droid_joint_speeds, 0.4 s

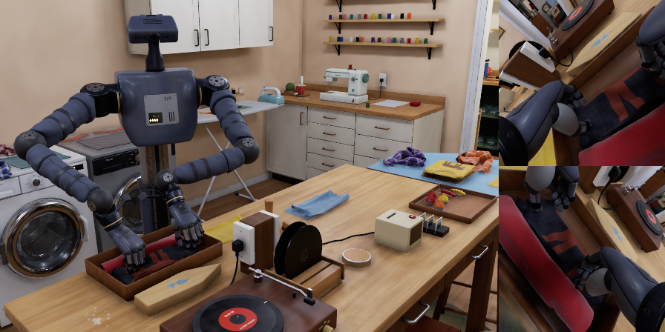R joints 68 46 -98 85 82 -38 -7, 546 -203 22, -13 -9 -99, 67 73 -16, 9, tips 15 35 125, 21 59 125, 4 58 125, -13 60 122, -28 62 109. L joints 58 8 -93 88 21 -92 104, 507 -31 36, 2 1 -100, -94 -33 -2, 36, tips 15 -22 124, 21 -73 125, 4 -73 125, -12 -73 122, -28 -74 110. Torso joints 817. Base. Camera 1865 -320 734, -89 34 -30, 36 93 -2

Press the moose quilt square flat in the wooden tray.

[0.00, 0.00, 0.00, 0.00, 0.00, 0.00, 0.00, 0.90, 0.000, 0.000, 0.000, 0.000, 0.000, 0.000, -0.002, 0.000, 0.001, 0.000, 0.000, 0.000, 0.000, 0.000, 0.000, -0.05, 0.00, -0.01, -0.10, -0.02, 0.10, -0.01, 0.62, 0.000, 0.000, 0.000, 0.000, 0.000, 0.000, 0.000, 0.000, 0.000, 0.000, 0.000, 0.000, 0.000, 0.000, 0.000, 0.000, 0.000, 0.000, 0.000]
